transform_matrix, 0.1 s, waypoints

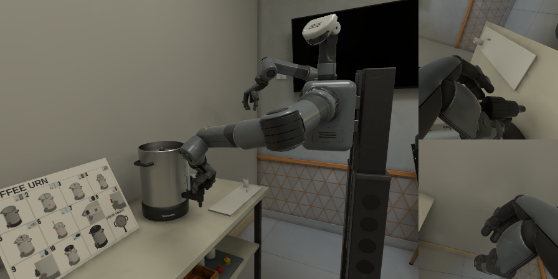R 399 -337 398, 1 -1 -100, 87 -50 1, 30, tips 16 23 124, 26 70 125, 6 70 125, -13 40 66. L 492 216 140, 41 -16 -90, 37 93 1, 46, tips 17 -15 123, 26 -77 124, 6 -78 124, -13 -40 65. Base. Camera 117 1163 539, 33 -92 -20, -94 -33 -3
right matrix: 0.498 0.867 0.006 0.399 0.867 -0.498 -0.005 -0.337 -0.001 0.008 -1.000 0.398; gripper: 0.030; thumb: 0.016 0.023 0.124; index: 0.026 0.070 0.125; middle: 0.006 0.070 0.125; ring: -0.013 0.040 0.066
left matrix: -0.830 0.373 0.414 0.492 0.338 0.928 -0.159 0.216 -0.443 0.008 -0.896 0.140; gripper: 0.046; thumb: 0.017 -0.015 0.123; index: 0.026 -0.077 0.124; middle: 0.006 -0.078 0.124; ring: -0.013 -0.040 0.065
base: 0.000 0.000 0.000

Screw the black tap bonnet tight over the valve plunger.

right matrix: 0.496 0.868 0.009 0.400 0.868 -0.496 -0.004 -0.338 0.001 0.010 -1.000 0.397; gripper: 0.031; thumb: 0.017 0.023 0.123; middle: 0.006 0.069 0.125
left matrix: -0.894 0.077 0.442 0.492 0.072 0.997 -0.027 0.215 -0.443 0.008 -0.896 0.140; thumb: 0.017 -0.016 0.123; index: 0.027 -0.077 0.124; ring: -0.013 -0.040 0.067
base: 0.000 0.000 -0.001
